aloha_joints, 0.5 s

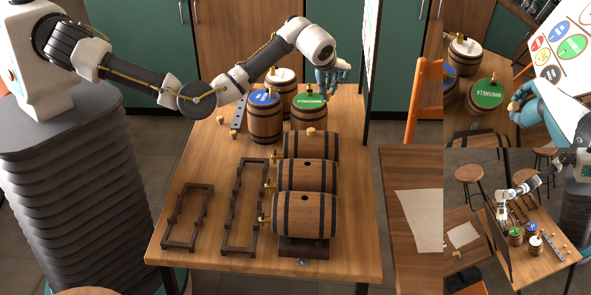R joints 46 48 68 56 -84 -27, 552 -558 208, 1 1 -100, 98 22 1, 16, tips 15 30 124, 24 62 125, 6 61 125, -10 42 56, -22 42 51. Torso joints 318. Base. Camera -389 -1258 918, 49 63 -60, 74 -67 -10
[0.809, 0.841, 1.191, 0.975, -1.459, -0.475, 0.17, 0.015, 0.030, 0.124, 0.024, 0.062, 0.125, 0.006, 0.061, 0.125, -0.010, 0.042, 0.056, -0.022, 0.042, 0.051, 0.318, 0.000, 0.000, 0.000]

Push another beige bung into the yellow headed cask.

[0.813, 0.836, 1.189, 0.968, -1.460, -0.475, 0.01, 0.015, 0.046, 0.119, 0.023, 0.054, 0.123, 0.006, 0.052, 0.122, -0.011, 0.042, 0.056, -0.021, 0.042, 0.051, 0.318, -0.094, -0.045, -0.077]
